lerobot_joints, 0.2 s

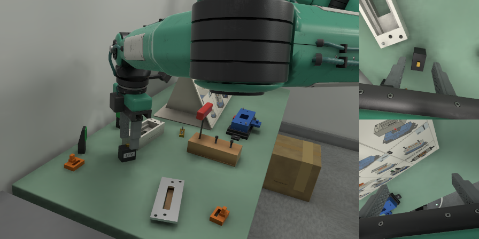R joints 95 27 -83 83 -86 100 -124, 659 -125 1029, -1 0 -100, 0 -100 0, 110. L joints 102 74 -116 102 91 -75 -79, 531 485 856, 0 -1 -100, -96 27 -1, 46. Torso joints 582. Camera 27 927 1217, 58 -71 -41, -74 -67 12
{"right_j1.pos": 95.2, "right_j2.pos": 27.4, "right_j3.pos": -83.4, "right_j4.pos": 82.5, "right_j5.pos": -86.5, "right_j6.pos": 99.5, "right_j7.pos": -124.3, "right_grip.pos": 100, "left_j1.pos": 102.5, "left_j2.pos": 73.9, "left_j3.pos": -116.2, "left_j4.pos": 101.6, "left_j5.pos": 90.6, "left_j6.pos": -74.8, "left_j7.pos": -79.1, "left_grip.pos": 42, "t1.pos": 582.0}

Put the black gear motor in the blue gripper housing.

{"right_j1.pos": 95.3, "right_j2.pos": 27.4, "right_j3.pos": -83.3, "right_j4.pos": 82.5, "right_j5.pos": -86.4, "right_j6.pos": 99.6, "right_j7.pos": -124.3, "right_grip.pos": 100, "left_j1.pos": 102.1, "left_j2.pos": 73.3, "left_j3.pos": -118.0, "left_j4.pos": 101.1, "left_j5.pos": 90.2, "left_j6.pos": -72.6, "left_j7.pos": -79.1, "left_grip.pos": 42, "t1.pos": 580.5}
